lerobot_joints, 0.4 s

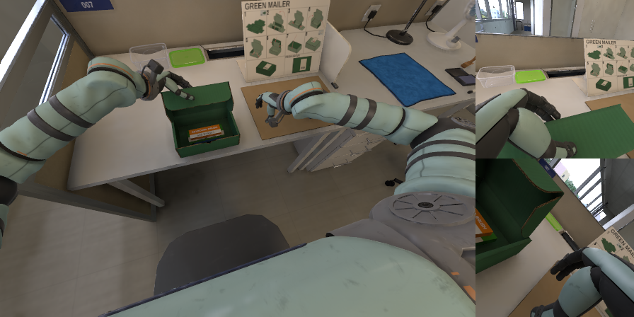R joints 42 73 -41 126 55 -70 77, 507 -240 122, 17 4 -99, 97 18 17, 51, tips 13 7 104, 17 71 105, 3 71 105. L joints 67 44 -49 103 70 -61 106, 569 -6 205, -5 -74 -67, -99 -2 10, 37, tips 14 -14 105, 17 -64 105, 3 -64 106. Torso joints 202. Base. Head -16 53. Camera 152 -22 551, 42 -17 -89, -28 -96 5
{"right_j1.pos": 41.7, "right_j2.pos": 72.6, "right_j3.pos": -40.7, "right_j4.pos": 125.6, "right_j5.pos": 54.7, "right_j6.pos": -69.8, "right_j7.pos": 76.9, "right_grip.pos": 64, "right_thumb_x.pos": 12.8, "right_thumb_y.pos": 7.3, "right_thumb_z.pos": 104.5, "right_index_x.pos": 17.4, "right_index_y.pos": 71.3, "right_index_z.pos": 105.4, "right_middle_x.pos": 3.2, "right_middle_y.pos": 71.3, "right_middle_z.pos": 105.3, "left_j1.pos": 67.1, "left_j2.pos": 43.8, "left_j3.pos": -49.1, "left_j4.pos": 102.8, "left_j5.pos": 69.5, "left_j6.pos": -61.3, "left_j7.pos": 106.3, "left_grip.pos": 46, "left_thumb_x.pos": 14.1, "left_thumb_y.pos": -14.2, "left_thumb_z.pos": 104.5, "left_index_x.pos": 17.3, "left_index_y.pos": -63.9, "left_index_z.pos": 105.2, "left_middle_x.pos": 3.5, "left_middle_y.pos": -63.9, "left_middle_z.pos": 105.5, "t1.pos": 201.6, "forward.pos": 0.0, "left.pos": 0.0, "turn_left.pos": 0.0, "pan.pos": -16.3, "tilt.pos": 53.4}

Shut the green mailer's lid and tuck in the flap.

{"right_j1.pos": 41.9, "right_j2.pos": 72.6, "right_j3.pos": -40.7, "right_j4.pos": 125.5, "right_j5.pos": 54.8, "right_j6.pos": -69.9, "right_j7.pos": 76.9, "right_grip.pos": 64, "right_thumb_x.pos": 12.7, "right_thumb_y.pos": 7.6, "right_thumb_z.pos": 104.5, "right_index_x.pos": 17.4, "right_index_y.pos": 72.1, "right_index_z.pos": 105.3, "right_middle_x.pos": 3.2, "right_middle_y.pos": 72.2, "right_middle_z.pos": 105.2, "left_j1.pos": 47.2, "left_j2.pos": 38.8, "left_j3.pos": -48.2, "left_j4.pos": 118.2, "left_j5.pos": 20.5, "left_j6.pos": -57.2, "left_j7.pos": 108.4, "left_grip.pos": 45, "left_thumb_x.pos": 11.6, "left_thumb_y.pos": -15.2, "left_thumb_z.pos": 104.5, "left_index_x.pos": 17.3, "left_index_y.pos": -64.0, "left_index_z.pos": 105.2, "left_middle_x.pos": 3.4, "left_middle_y.pos": -63.3, "left_middle_z.pos": 105.5, "t1.pos": 200.9, "forward.pos": 0.0, "left.pos": 0.1, "turn_left.pos": 0.0, "pan.pos": -16.3, "tilt.pos": 53.4}
